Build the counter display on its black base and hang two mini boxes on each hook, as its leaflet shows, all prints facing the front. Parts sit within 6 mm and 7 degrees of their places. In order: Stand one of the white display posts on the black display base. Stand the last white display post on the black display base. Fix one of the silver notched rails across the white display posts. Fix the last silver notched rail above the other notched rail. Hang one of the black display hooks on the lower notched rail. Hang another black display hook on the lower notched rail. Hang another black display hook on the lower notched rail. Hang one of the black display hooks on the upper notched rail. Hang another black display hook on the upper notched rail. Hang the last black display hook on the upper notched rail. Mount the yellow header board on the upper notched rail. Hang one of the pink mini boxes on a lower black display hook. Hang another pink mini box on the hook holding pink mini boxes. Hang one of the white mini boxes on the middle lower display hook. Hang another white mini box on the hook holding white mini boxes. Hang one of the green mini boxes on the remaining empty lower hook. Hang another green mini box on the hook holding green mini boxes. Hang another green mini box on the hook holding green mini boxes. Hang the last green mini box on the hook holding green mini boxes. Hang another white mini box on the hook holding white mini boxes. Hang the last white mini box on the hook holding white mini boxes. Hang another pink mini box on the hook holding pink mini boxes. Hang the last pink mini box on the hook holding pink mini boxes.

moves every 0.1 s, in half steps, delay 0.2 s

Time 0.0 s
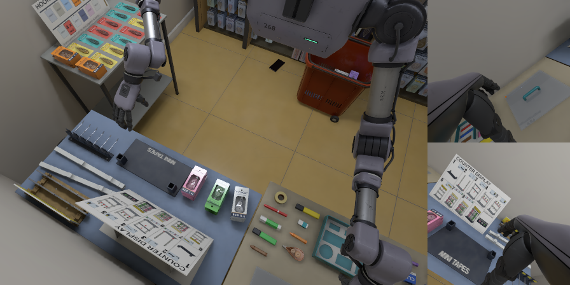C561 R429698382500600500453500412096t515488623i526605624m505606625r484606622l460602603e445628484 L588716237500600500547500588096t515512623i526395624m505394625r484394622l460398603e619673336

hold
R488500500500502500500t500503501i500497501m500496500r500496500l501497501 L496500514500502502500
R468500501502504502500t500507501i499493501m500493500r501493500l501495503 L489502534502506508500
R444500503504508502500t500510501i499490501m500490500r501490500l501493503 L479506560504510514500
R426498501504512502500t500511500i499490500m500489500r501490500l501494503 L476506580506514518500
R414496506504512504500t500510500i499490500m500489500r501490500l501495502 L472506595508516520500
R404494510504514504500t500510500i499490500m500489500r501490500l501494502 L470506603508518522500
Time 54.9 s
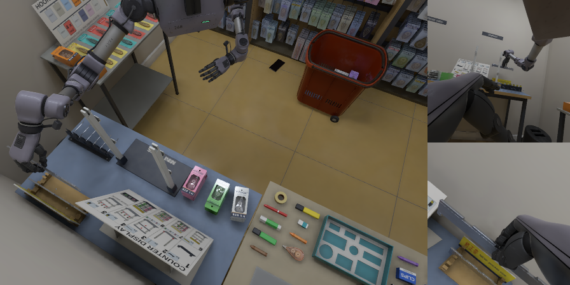C561 R355699333496599485462484409000t515540624i521555625m505554625r489553621l470556609e367700431 L487756495412546491517550585096t515512623i526395624m505394625r484394622l460398603e528710590

R574428521490502508500
R580432524488502510500
R583438530488504510500
R585440534486504508500
R585446536486502506500
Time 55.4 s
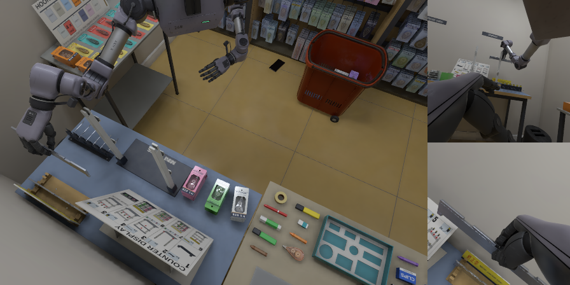C561 R373677338489597476462474411000t515540624i521555625m505554625r489553621l470556609e381701421 L487756495412546491517550585096t515512623i526395624m505394625r484394622l460398603e528710590

R585448542486502506500
R585454546488502506500
R585460548488502506500
R587466554490502504500
R585478556492500502500
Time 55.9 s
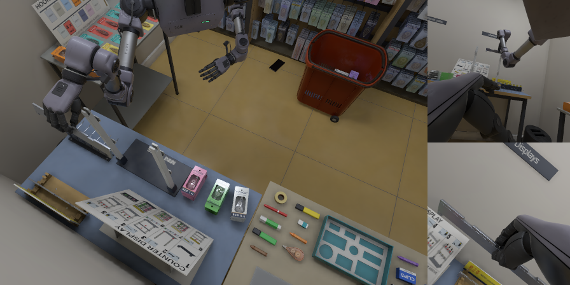C561 R396662349482592464461460417000t515540624i521555625m505554625r489553621l470556609e409703412 L487756495412546491517550585096t515512623i526395624m505394625r484394622l460398603e528710590

R575496553
R565512547500500498500
R555534537506498494500
R551554531510498492500
R546576525514498492500
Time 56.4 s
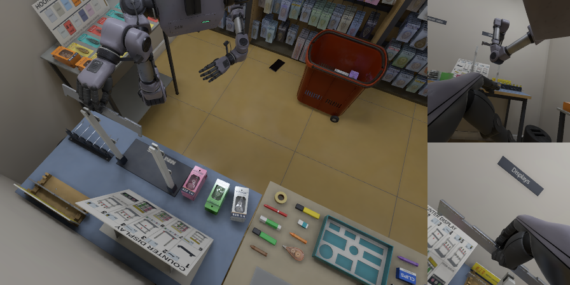C561 R417658363481589458462454420000t515540624i521555625m505554625r489553621l470556609e442704414 L487756495412546491517550585096t515512623i526395624m505394625r484394622l460398603e528710590

R544588519518498492500
R538598511520498492500
R530598503518498492500
R524602496518498490500
R520600492518498490500
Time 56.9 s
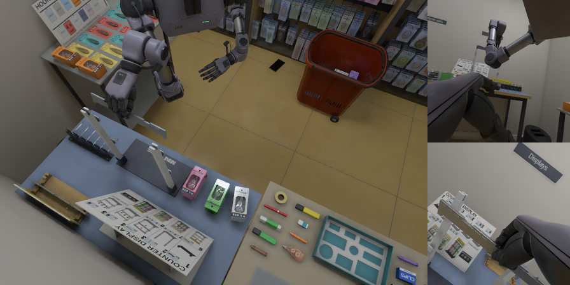C561 R429679370489594469460467414000t515540624i521555625m505554625r489553621l470556609e455716429 L487756496412546491517550585096t515512623i526395624m505394625r484394622l460398603e528710590

R514594486516498494500
R508586478516498494500
R499568472512498494500
R489548468508500496500
R483530466
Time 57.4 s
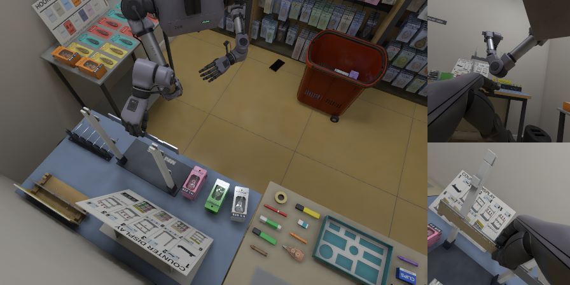C561 R434706367497599485460485410000t515540624i521555625m505554625r489553621l470556609e450728440 L487756496412546491517550585096t515512623i526395624m505394625r484394622l460398603e528710590

R479518464t505534481i498478489m500490495r500496498
R481514466
R483510472
R490506482
R496502490
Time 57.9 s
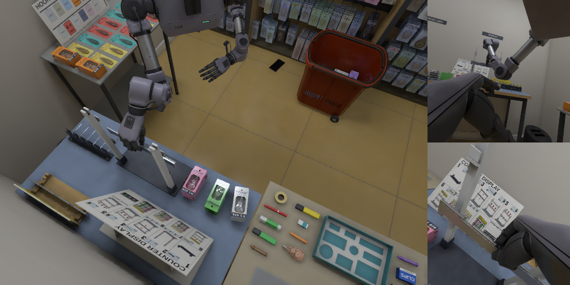C561 R430715358499599489460489409000t515540624i521555625m505554625r489553621l470556609e439731438 L487756495412546491517550585096t515512623i526395624m505394625r484394622l460398603e528710590

R498500496
hold
hold
hold
hold
R500502498
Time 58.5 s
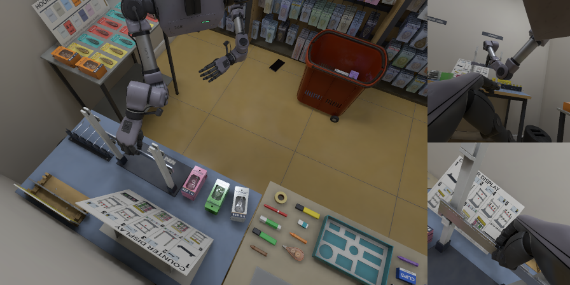C561 R429716355499599488460489409000t515540624i521555625m505554625r489553621l470556609e436730437 L487756495412546491517550585096t515512623i526395624m505394625r484394622l460398603e528710590

R498504494
R496504492500498502500
R496506492
R498508492
R498508496
R500510500
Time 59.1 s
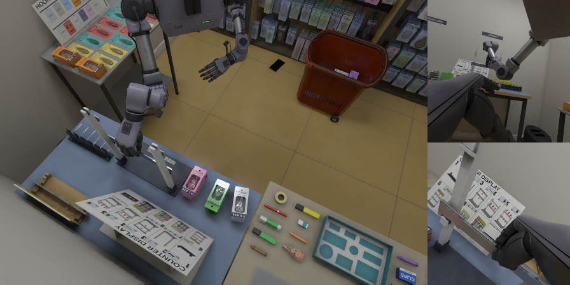C561 R428717354498599488461488409000t515540624i521555625m505554625r489553621l470556609e435731437 L487756495412546491517550585096t515512623i526395624m505394625r484394622l460398603e528710590

R500510500
R500510500
R500510500
R500510500r500497499
R500510500
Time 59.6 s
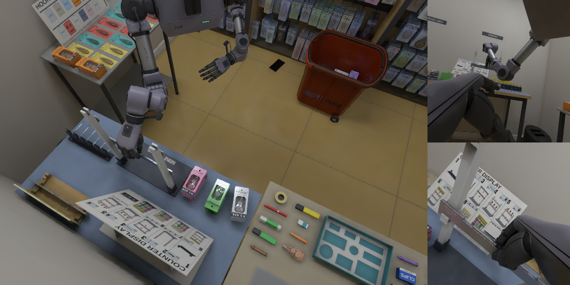C561 R428720354498599488461488409000t515540624i521555625m505554625r489553621l470556609e434732438 L487756495412546491517550585096t515512623i526395624m505394625r484394622l460398603e528710590

R500510502
hold
hold
hold
R500502500t503525489i499483493m500493497r500498499
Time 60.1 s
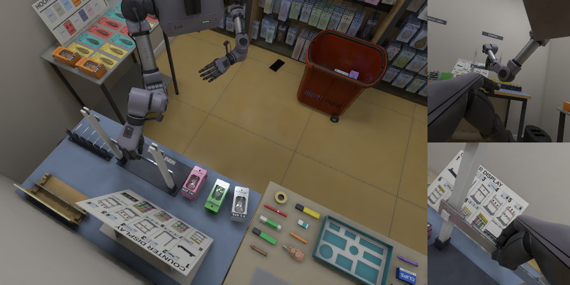C561 R428722354498599488461488409000t515540624i521555625m505554625r489553621l470556609e434733440 L487756495412546491517550585096t515512623i526395624m505394625r484394622l460398603e528710590

Rt501508497i500495498m500498499r500499500
Rt500499500i500501500m500501500r500501500
Rl500501500
Ri500501500m500501500r500501500l500502500
Rt500500499m500501500r500502500
Rt500497500i500503500m500503500r500504500l499504500
Rt500493500i501507499m500507499r499508500l499507500
Rt500492500i501507499r499507500l499507500
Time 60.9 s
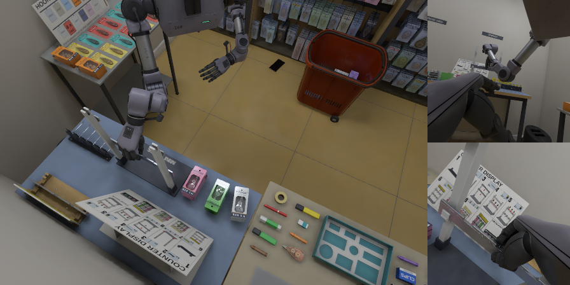C561 R428722354498599488461488409005t515537624i521557626m505556626r489555621l470558609e434733440 L487756495412546491517550585096t515512623i526395624m505394625r484394622l460398603e528710590

Rt500495500i500504500m500505500
R500494500t500499501r500502500l500501500
R500474500
R502458500
R504454506
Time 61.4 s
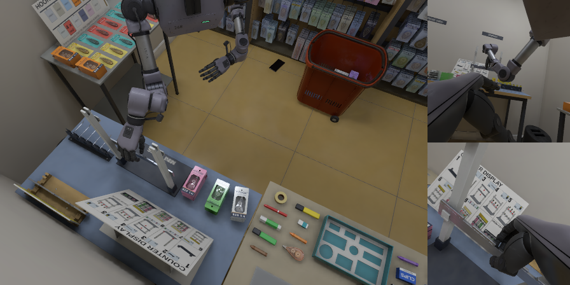C561 R428722354498599488461488409019t515530624i522564625m505563625r488563621l468565609e434733440 L487756495412546491517550585096t515512623i526395624m505394625r484394622l460398603e528710590

R508462514t500502500i500498500m500498500r500499500
R514470526t500505499m500499500l500498501
R519474534498500502500t500510497i500495498m500498499
R517472534496500502500t499500500i500499500m500499500r500499500
R513462532494500502500
